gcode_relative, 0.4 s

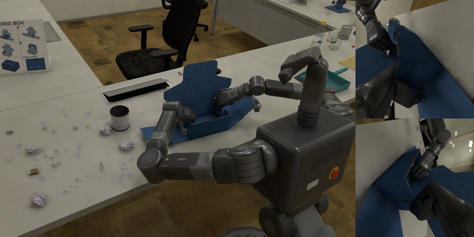R 572 -100 78, 58 -1 -82, 15 98 9, 0, tips 14 39 124, 17 51 125, 6 45 63, -10 43 56, -22 42 51. L 591 92 20, 49 -5 -87, 7 100 -2, 34, tips 14 -21 125, 21 -70 125, 4 -70 125, -13 -71 122, -27 -72 109. Base. Camera -370 760 963, 66 -43 -61, -51 -86 6

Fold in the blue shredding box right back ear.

T1 M100 (thumb) 1.2 0.3 -0.1
T2 G91 G1 X1.4 Y-0.1 Z0.0 A0.0 B0.0 C0.0 S28.0
T2 M100 (thumb) 0.5 -1.0 -0.1
T2 M100 (index) -0.8 5.3 -0.1
T2 M100 (middle) 0.0 5.2 -0.1
T2 M100 (ring) 0.0 5.9 0.0
T2 M100 (little) 0.7 4.9 -0.1
